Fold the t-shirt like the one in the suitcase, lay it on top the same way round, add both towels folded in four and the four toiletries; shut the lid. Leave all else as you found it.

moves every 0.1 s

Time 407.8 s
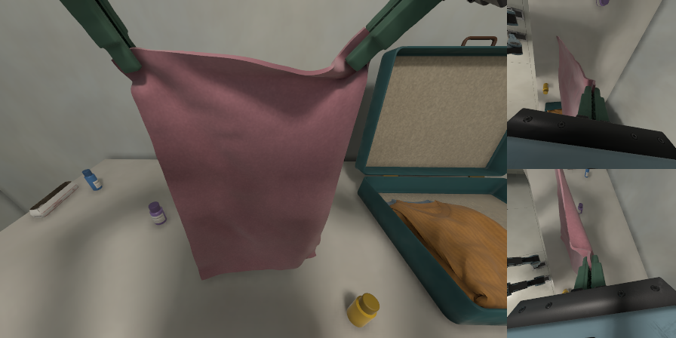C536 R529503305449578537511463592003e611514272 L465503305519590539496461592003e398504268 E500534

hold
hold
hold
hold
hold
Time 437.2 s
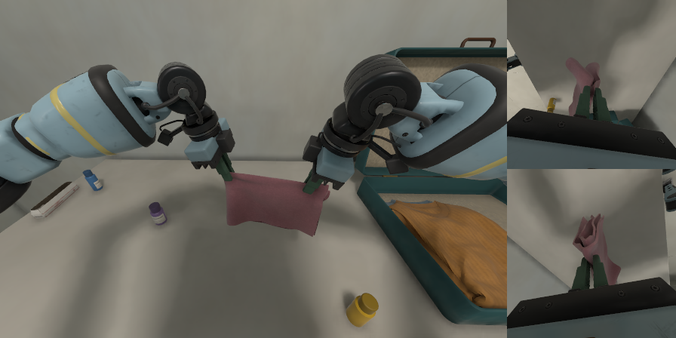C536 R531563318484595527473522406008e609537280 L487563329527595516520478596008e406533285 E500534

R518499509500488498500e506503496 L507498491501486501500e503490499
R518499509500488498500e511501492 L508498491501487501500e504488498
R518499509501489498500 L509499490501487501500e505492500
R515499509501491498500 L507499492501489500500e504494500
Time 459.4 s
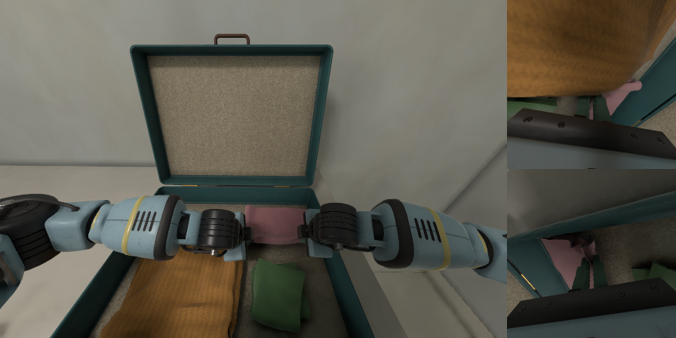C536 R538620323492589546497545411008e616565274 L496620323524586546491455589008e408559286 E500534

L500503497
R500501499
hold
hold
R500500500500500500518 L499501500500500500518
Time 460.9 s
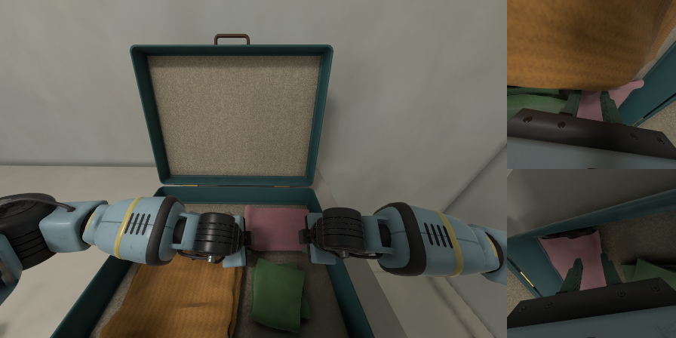C536 R538617318492589544496544410034e617564273 L496617317524587544491457590034e407558286 E500534

R499482487496500500500 L500483488497500500500
R500482489496500500500 L500481489496501500500
R500480491496500500500 L500480491496501500500
R499479492496499500500 L500480493496500500500
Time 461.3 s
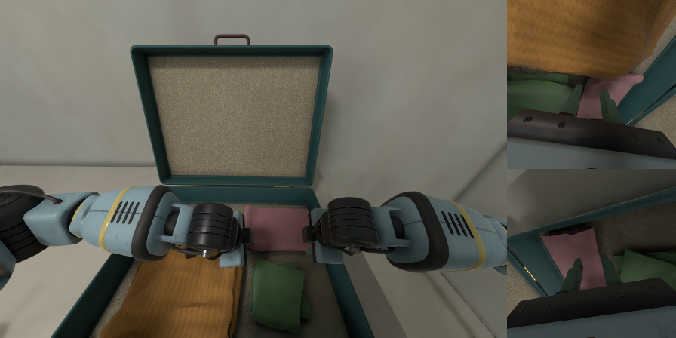C536 R538609313492592539496539408034e618560274 L496609313524589539491462592034e406554286 E500534

R500479494496499500500 L500480494497500500500
R500480494497500500500 L500479495497500501500
R500480494497500500500 L500479495497501501500e501484501
R500479495497500500500e499486503 L500479495497501500500e499484499
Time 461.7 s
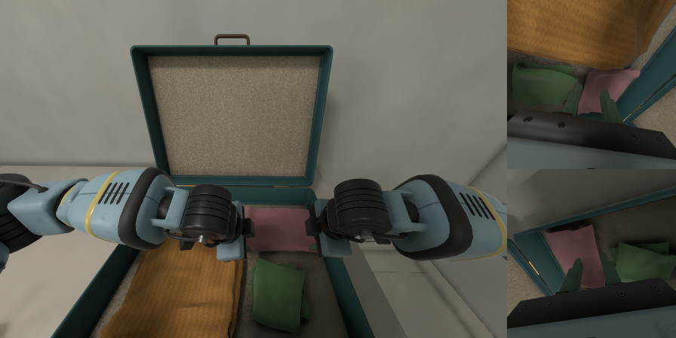C536 R538600310492593535497535406034e618556274 L496600310524591535492466594034e406548286 E500534

R499478496497500500500 L500479495497500500500
R499478496497500500500 L500478497497500500500
R500480496497500500500 L500480497497500500500
R500483498498500500500 L500483499498500500500
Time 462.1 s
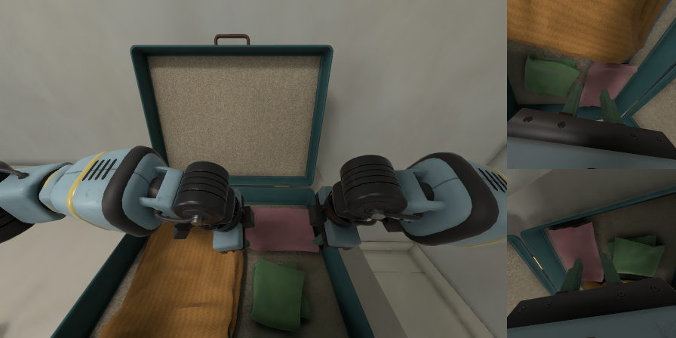C536 R538591308492595531497531405034e617550275 L496591308524592531492470595034e406543286 E500534

R500487499498500500500 L500488499498500500500
R500493500 L500494500
hold
hold
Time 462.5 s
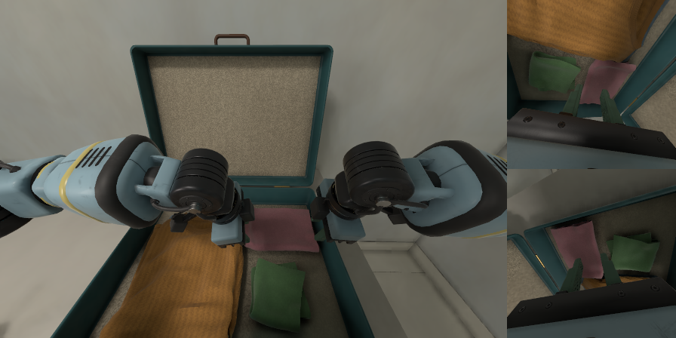C536 R538588308492595530497529404034e617549276 L496588308524593529492472596034e406541286 E500534

hold
R499500501500501502503 L495499501501504501503
R499499503501503504506 L489498503501508503506
R498497506502506507500 L483498505501512505500
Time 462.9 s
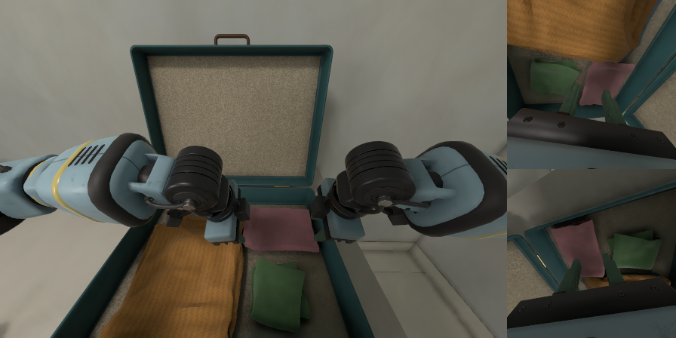C536 R538587309489595531493530405040e618549275 L493587309524593528501471596040e404541285 E500534

R497496507502508509504 L479498507500516506504
R497497507502508510500 L476498508500517506500
R497497508502508511503 L475497507501517506504
R498496508502508511500 L476497507501517506500
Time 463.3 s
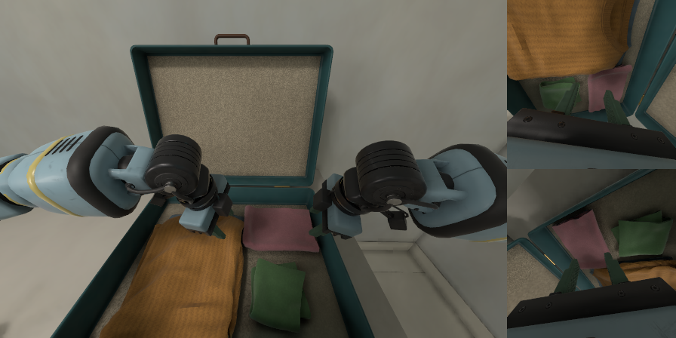C536 R536586312480592534479530407047e620551273 L484586311522595524524471593048e397540281 E500534

R498496508503508510504 L476497507501517506504
R498497507503508510500 L476498507501517506500
R497496507502508510504 L476498507501517506504
R497496508502508510500 L476497508501517507500e489495492
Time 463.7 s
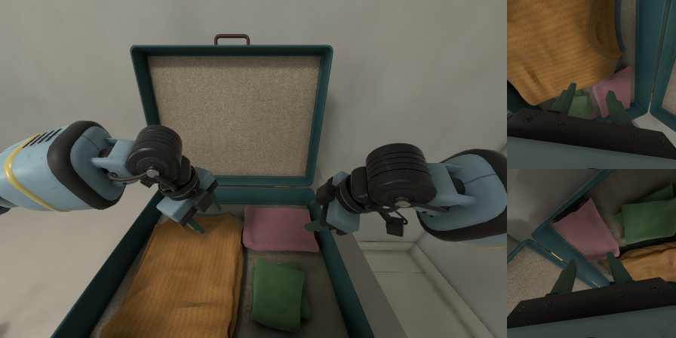C536 R535584316470586541461528412055e623553270 L473585315519596519552473581056e391540278 E500534

R498496508502509510504 L476497508501517507503e489496492
R498496508503509510500 L476497508501517506500e490497492
R498496508503508510504 L475497507500517506504
R498496508502508511500 L475497507501517506500
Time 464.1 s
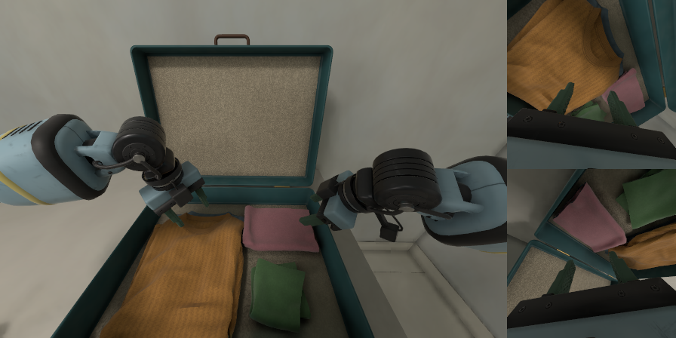C536 R534582319463580548447524419063e625556268 L462584318514598516573478565063e387539274 E500534

R498497508502508511503 L476498508501518506504
R498496508502508510500 L476497508501518507500
R498496508503508510504 L476497508501517507504
R498495508503508510500 L475497508501517506500
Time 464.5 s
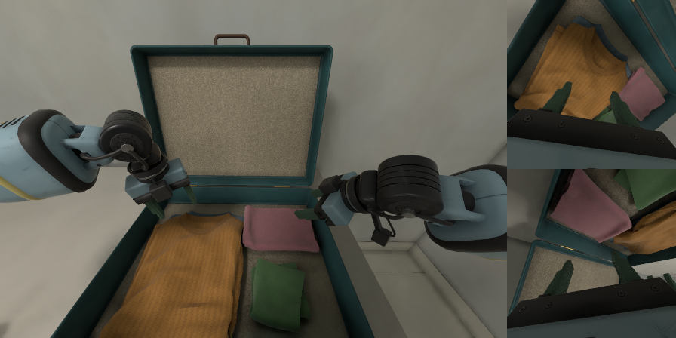C536 R533581322458573554435517426070e627559265 L453582321510598515587484546071e383539271 E500534

R498496507502508510504e503503496 L475497508501517506504
R498496508502508510500 L476497508501517507500
R499496508503508510504 L476497508501517507503
R499496508503508510500 L476497508501517506500
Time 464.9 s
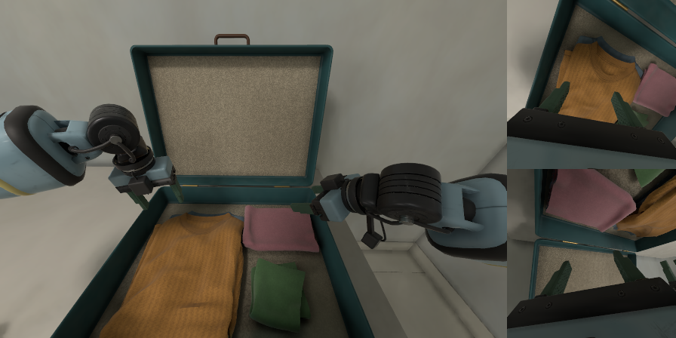C536 R533579326454563562424508436078e628561264 L441581325504599514598493518078e380538268 E500534

R499496507502508510500 L476497508501516506500
R499496506502507508500 L480498506500513505500
R499497505501505506500 L486499505500510504500
L493499503
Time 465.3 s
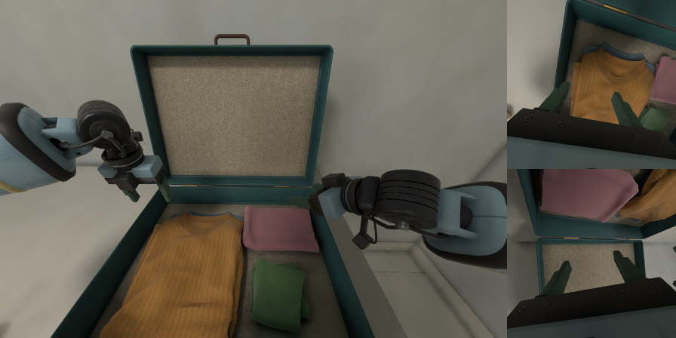C536 R532577328453557567418500443078e628564263 L433580327500599515600500501078e378538266 E500534

R500500501500501501503 L498499501500502501503
L500500500500500500500
hold
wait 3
B500501500
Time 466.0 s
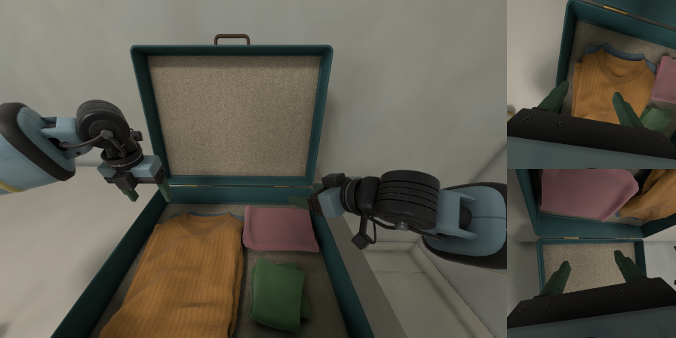C536 R532577328453557568418500443081e628564263 L433580327500599515600500500081e378538266 E500534

B500502500
B500503500
B501505500
B501506500
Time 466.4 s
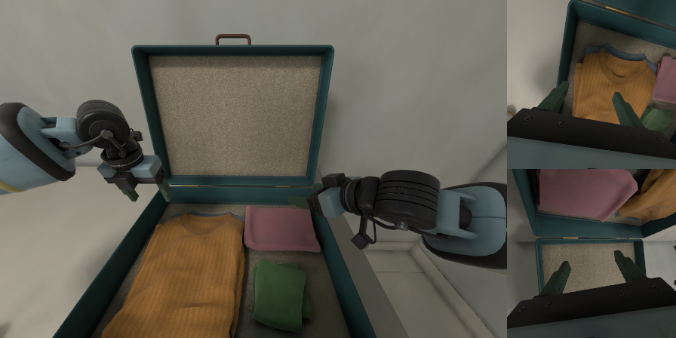C536 R532577328453557568418500443081e627564263 L433580327500599515600500500081e378538266 E500534

B501506501
B501507501
B501509501
B501510500
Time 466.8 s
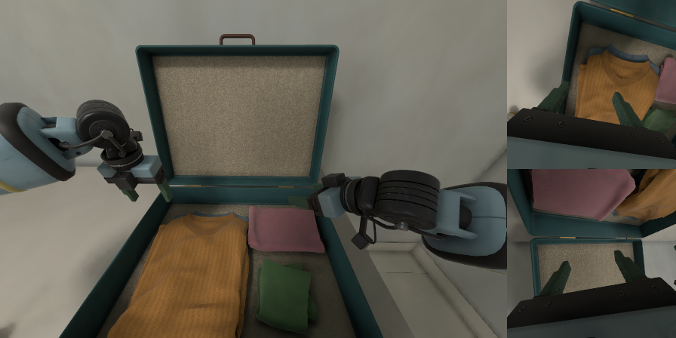C536 R532577328453557568418500443081e627564263 L433580327500599515600500500081e378538266 E500534

B501511500
B501512500
B501513501
B501513501
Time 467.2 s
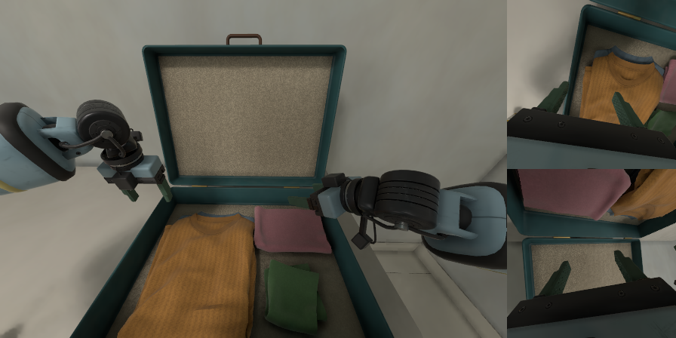C536 R532577328453557568418500443081e628564263 L433580327500599515600500500081e378538266 E500534

B502515501
B502516501
B502517501
B502518501
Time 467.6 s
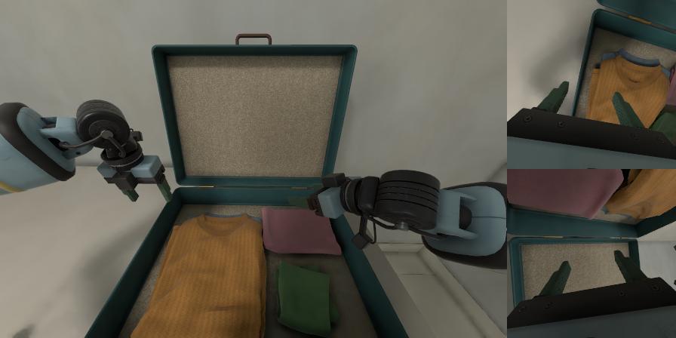C536 R532577328453557568418500443081e628564263 L433580327500599515600500500081e378538266 E500534

B502519501
B502520501
B502521501
B503522501
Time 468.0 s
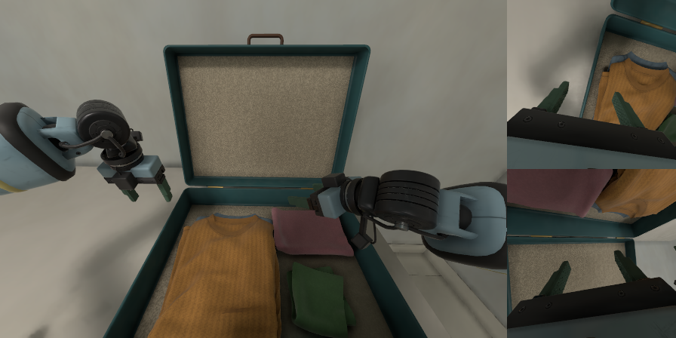C536 R532577328453557568418500443081e628564263 L433580327500599515600500500081e378538266 E500534

B503522501
B503523501
B502524502
B502526502
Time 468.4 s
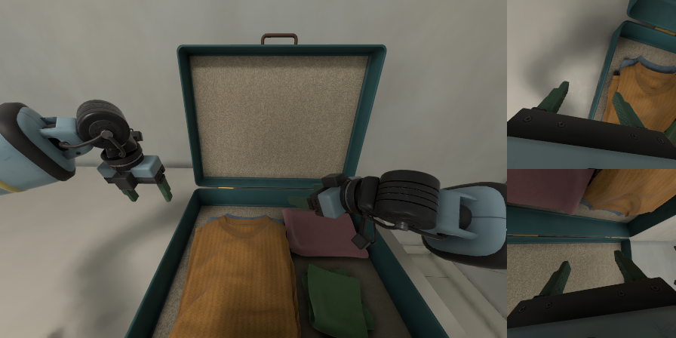C536 R532577328453557568418500443081e627564263 L433580327500599515600500500081e378538266 E500534

B503527501
B503527501
B503528502
B503529502
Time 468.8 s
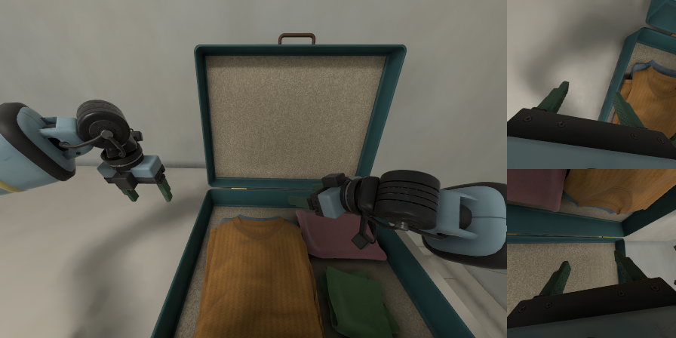C536 R532577328453557568418500443081e626564263 L433580327500599515600500500081e377538266 E500534

B503529501
B504530501
B504531502
R500500500 L500500500 B504532502
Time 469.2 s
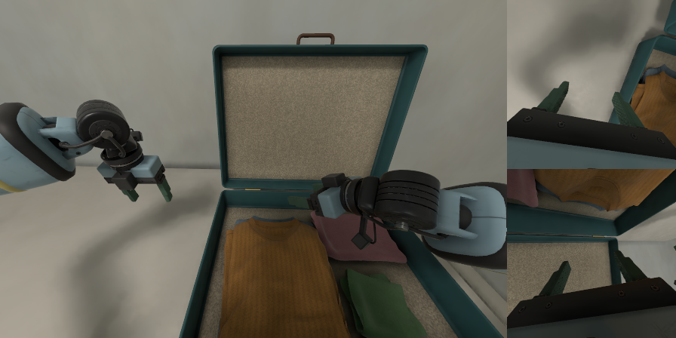C536 R532577328453557568418500443081e627564263 L433580327500599515600500500081e378538266 E500534

B503533502
B503533502
B503534502
B504535502
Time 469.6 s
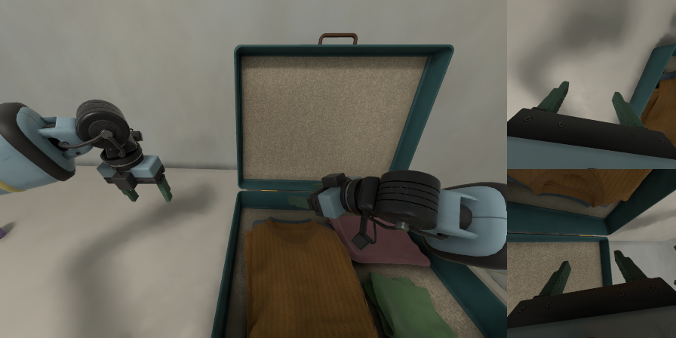C536 R532577328453557568418500443081e628564263 L433580327500599515600500500081e378538266 E500534

B504535502
B504535502
B504536502
B504537502
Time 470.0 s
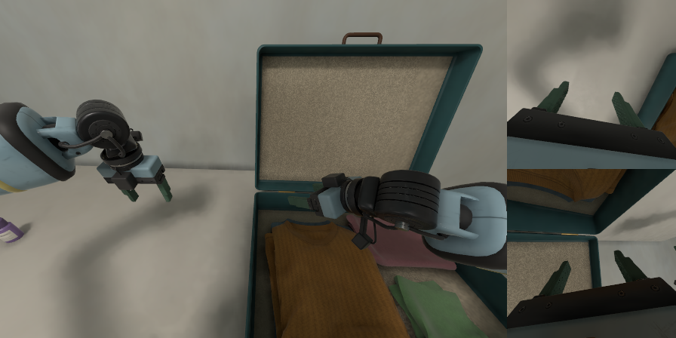C536 R532577328453557568418500443081e628564263 L433580327500599515600500500081e378538266 E500534

B504538502
B504538502
B504538502
B505539502
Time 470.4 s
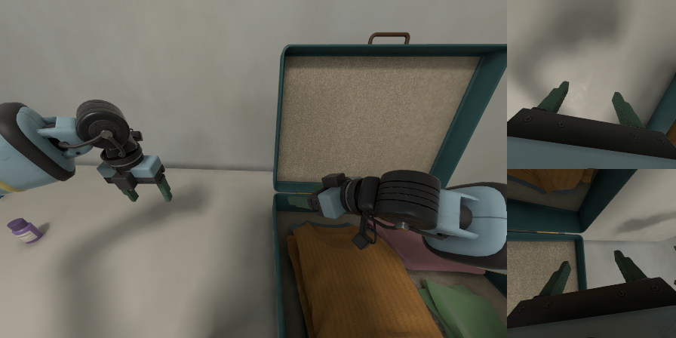C536 R532577328453557568418500443081e628564263 L433580327500599515600500500081e378538266 E500534

B505539502
B504540502
B504540502
B504540502
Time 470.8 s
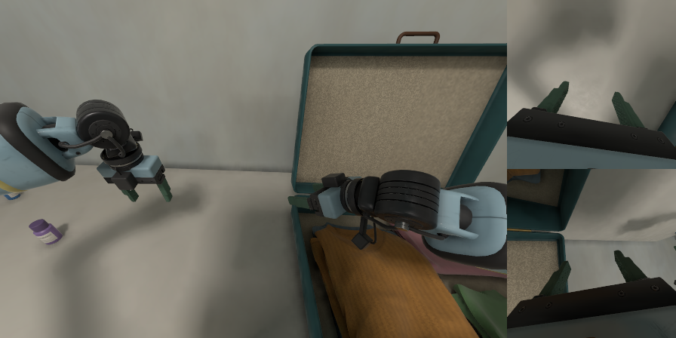C536 R532577328453557568418500443081e628564263 L433580327500599515600500500081e378538266 E500534

B505540502
B505541502
B505541502
B504542502
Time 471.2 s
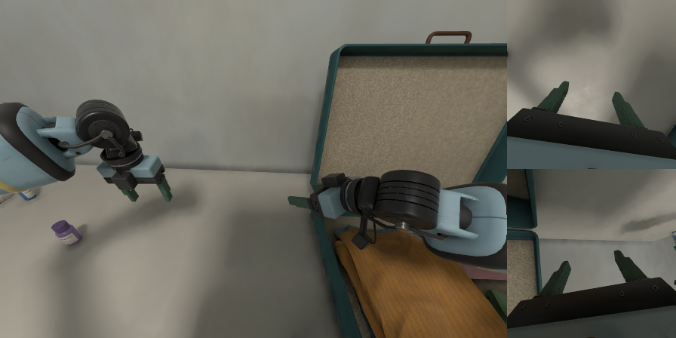C536 R532577328453557568418500443081e625564263 L433580327500599515600500500081e376538266 E500534

B504542503
B504542503
B505542502
B505542502
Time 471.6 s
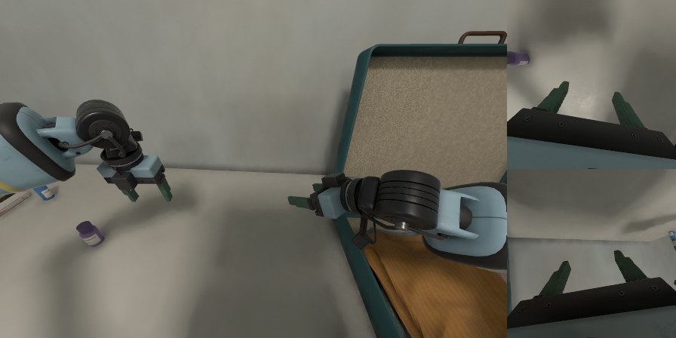C536 R532577328453557568418500443081e628564263 L433580327500599515600500500081e378538266 E500534

B505542502
B504542502
B504542502
B505542503
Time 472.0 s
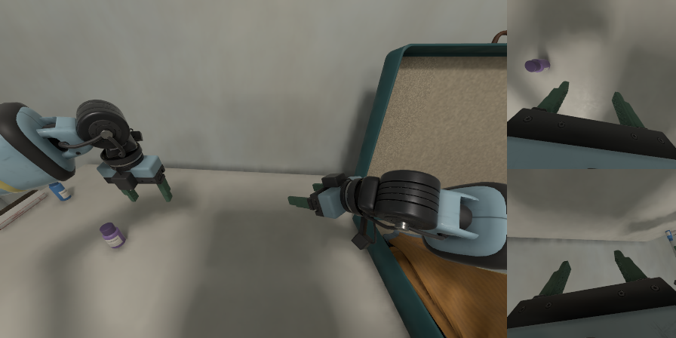C536 R532577328453557568418500443081e625564263 L433580327500599515600500500081e376538266 E500534

B505542503
B505542502
B504542502
B504542502
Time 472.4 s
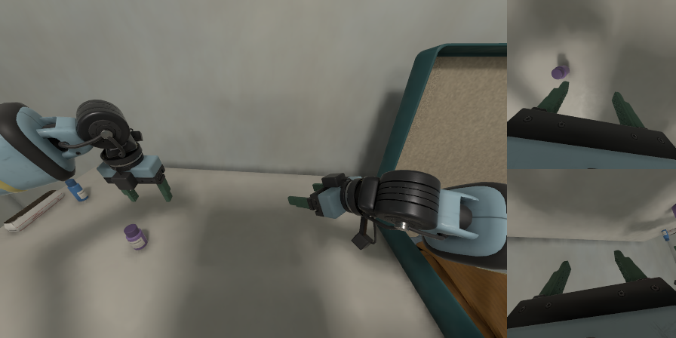C536 R532577328453557568418500443081e625564263 L433580327500599515600500500081e376538266 E500534

B504542502
B505542502
B505541502
B505541502
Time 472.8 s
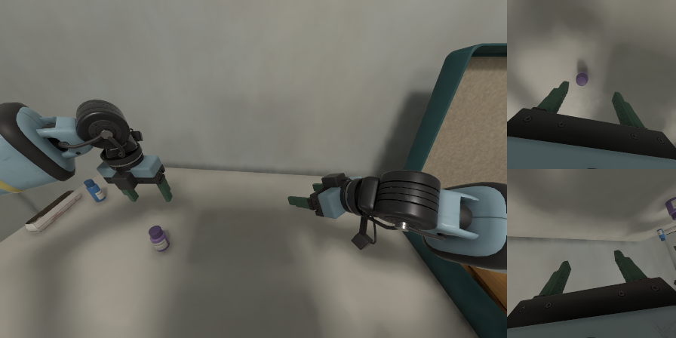C536 R532577328453557568418500443081e628564263 L433580327500599515600500500081e378538266 E500534

B504541503
B504541503
B504540502
B505540502
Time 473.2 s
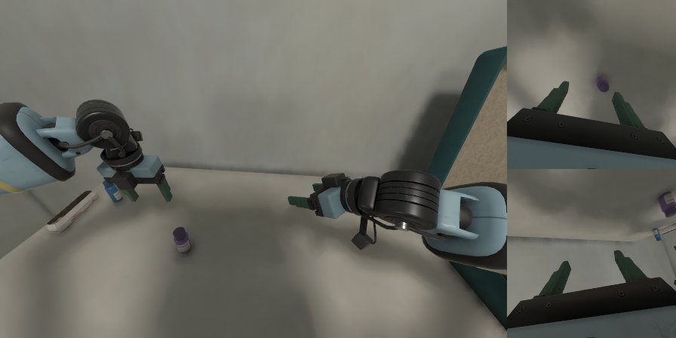C536 R532577328453557568418500443081e628564263 L433580327500599515600500500081e378538266 E500534

B505540502
B504539502
B504539502
B504538502
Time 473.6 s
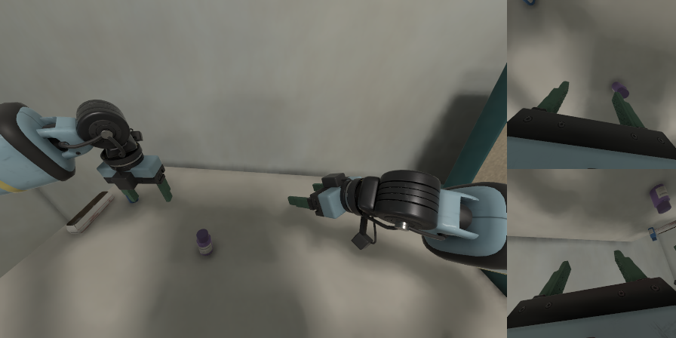C536 R532577328453557568418500443081e628564263 L433580327500599515600500500081e378538266 E500534

B504538502
B504537502
B504537502
B504537502
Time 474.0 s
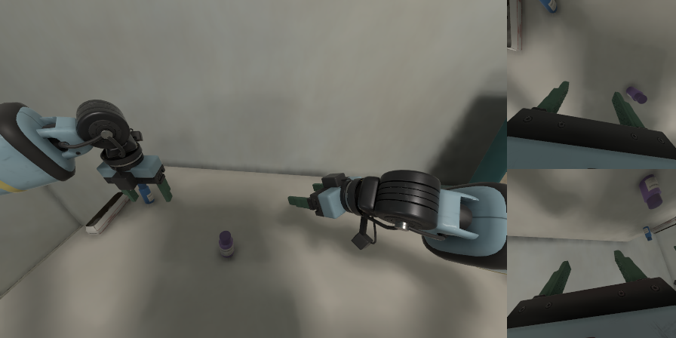C536 R532577328453557568418500443081e628564263 L433580327500599515600500500081e378538266 E500534

B504536502
B504535502
B504534502
B504534502
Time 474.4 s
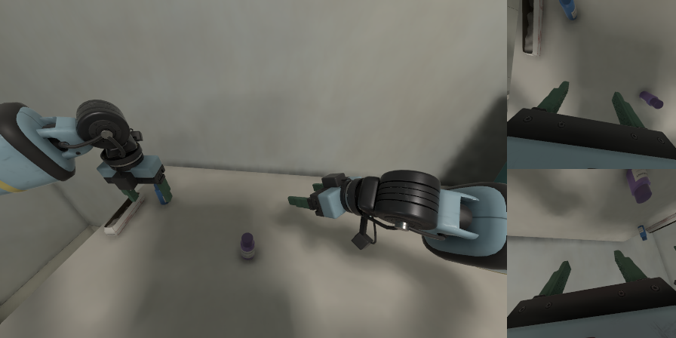C536 R532577328453557568418500443081e628564263 L433580327500599515600500500081e378538266 E500534

B504534502
B503533502
B503532502
B503531501
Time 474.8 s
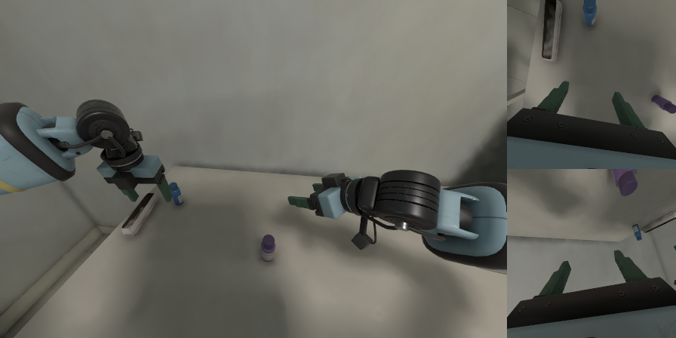C536 R532577328453557568418500443081e628564263 L433580327500599515600500500081e378538266 E500534

B504530501
B504529502
B503529502
B503528501
